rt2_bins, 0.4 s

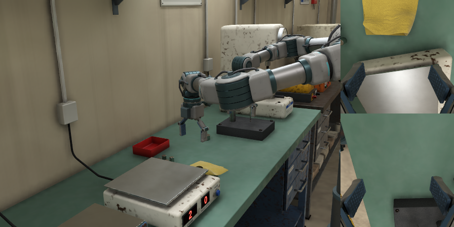R 466 -42 190, 0 0 -100, 100 2 0, 96. L 529 263 172, 1 -1 -100, -98 21 -1, 94. Base. Camera -112 1337 622, 55 -79 -27, -83 -56 -4

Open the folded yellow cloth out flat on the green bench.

0 128 128 128 128 128 128 0 148 124 109 128 129 76 4 128 128 128
